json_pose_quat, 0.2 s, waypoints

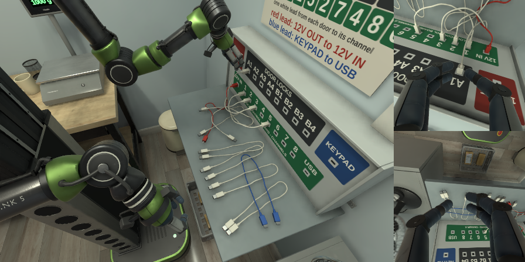R 248 -261 166, 36 8 -93, -21 98 0, 23, tips 0 -21 146, 12 20 147, -12 20 147. L 605 186 249, 48 -17 -86, -5 97 -23, 20, tips 0 18 145, 12 -19 146, -12 -19 147. Base. Camera 267 -428 657, 16 62 -76, 95 -30 -5
{"right": {"position": [0.248, -0.261, 0.166], "rotation": [0.186, -0.103, 0.977, 0.020], "gripper": 0.023, "thumb": [0.000, -0.021, 0.146], "index": [0.012, 0.020, 0.147], "middle": [-0.012, 0.020, 0.147]}, "left": {"position": [0.605, 0.186, 0.249], "rotation": [0.245, -0.055, 0.962, -0.104], "gripper": 0.020, "thumb": [0.000, 0.018, 0.145], "index": [0.012, -0.019, 0.146], "middle": [-0.012, -0.019, 0.147]}, "base": [0.000, 0.000, 0.000]}

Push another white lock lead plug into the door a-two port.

{"right": {"rotation": [0.185, -0.103, 0.977, 0.020]}, "left": {"position": [0.571, 0.192, 0.253], "rotation": [0.328, -0.296, 0.866, -0.232], "gripper": 0.023, "thumb": [0.000, 0.021, 0.145], "middle": [-0.012, -0.020, 0.147]}}
